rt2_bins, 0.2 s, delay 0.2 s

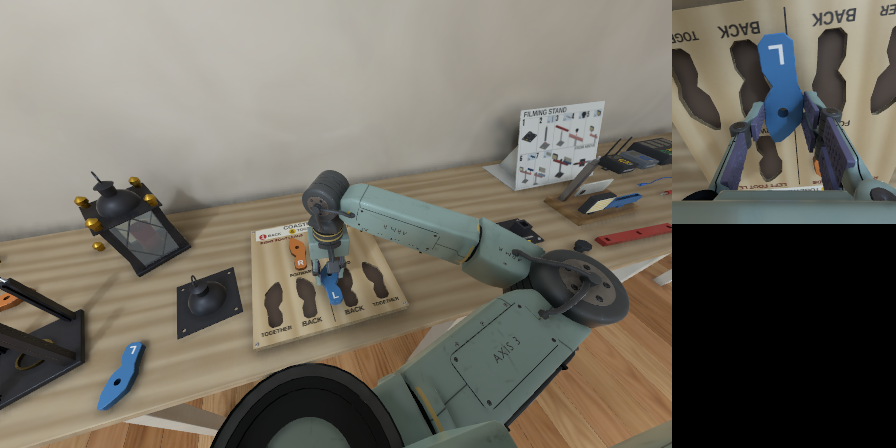R 553 -91 72, 0 0 -100, 11 99 0, 43. Base. Camera 235 -22 571, 68 -19 -71, -27 -96 0

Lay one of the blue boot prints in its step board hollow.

0 128 114 119 128 128 128 185 128 128 128
